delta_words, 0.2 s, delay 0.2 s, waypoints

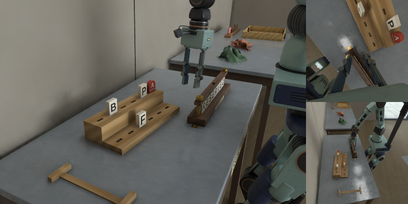R 143 329 924, -7 100 -7, -71 0 70, 40. Base. Camera 1292, 0 41 91, 100 -1 0

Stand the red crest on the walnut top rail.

R left 49 up 3 away 36 tipnear 12 ccw 5 tipleft 11 B499500500
